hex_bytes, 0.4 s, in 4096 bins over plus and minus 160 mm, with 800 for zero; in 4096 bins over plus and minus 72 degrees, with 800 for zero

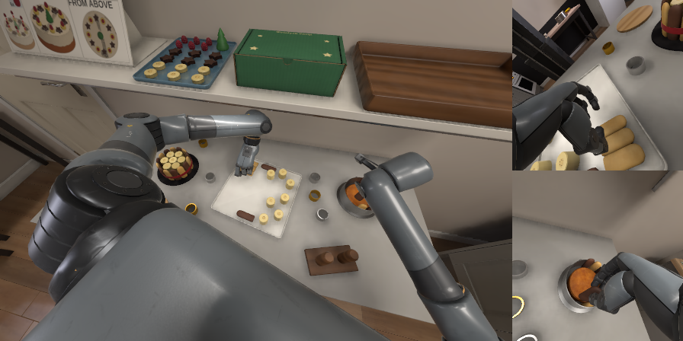R 379 517 270, -10 99 -7, 79 12 61, 9, tips 17 33 123, 25 59 124, 6 59 124, -13 40 64. L -46 615 422, 5 100 8, 34 -9 94, 18, tips 17 -22 108, 26 -70 109, 6 -43 75, -13 -40 67. Base. Head 30 56. Camera 659, 0 83 56, 100 0 0

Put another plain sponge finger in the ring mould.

8007FC9997F47F7801F0B8008008008008008008008008008008008007FF82A9607E58037A0CF0800800800800800800800800800800800800800800800800800
